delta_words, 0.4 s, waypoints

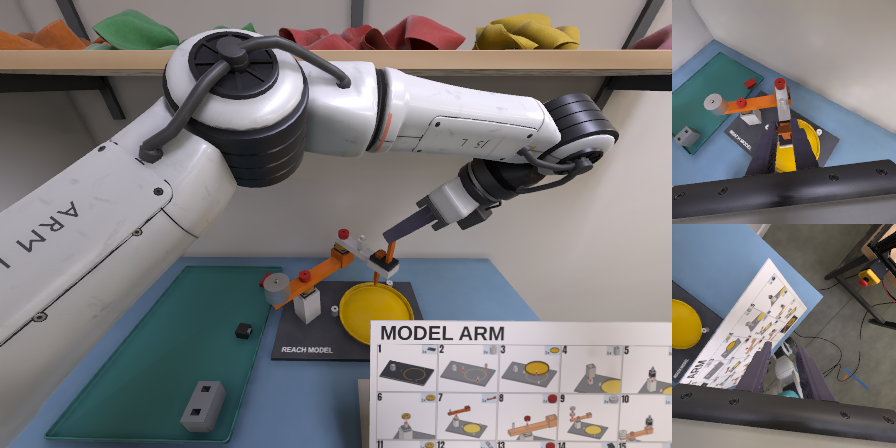R 368 207 65, 0 100 -1, 52 -1 -86, 40. L 116 248 358, -44 78 45, 74 2 68, 21. Base. Camera 530, 0 54 84, 100 0 0

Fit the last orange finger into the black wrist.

R right 0 L left 1 down 39 tipaway 0 close 21
